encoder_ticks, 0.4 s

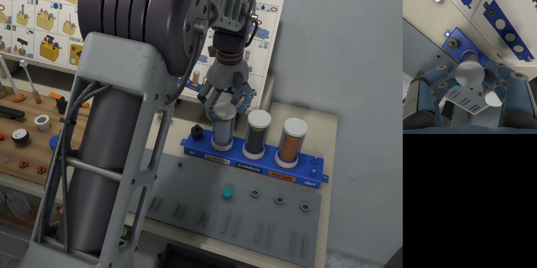R joints 2 39 82 0 59 43, 930 -20 163, 0 0 -100, 71 -71 0, 56, tips 18 -36 146, 18 36 146, -18 37 146, -18 -36 146. Torso joints 392. Camera 287 -162 748, 66 21 -72, 32 -95 2
2069,2494,2981,2048,2716,2540,56,18,-36,146,18,36,146,-18,37,146,-18,-36,146,392

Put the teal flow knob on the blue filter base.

2069,2492,2981,2049,2719,2539,56,18,-36,146,18,36,146,-18,36,146,-18,-37,146,392
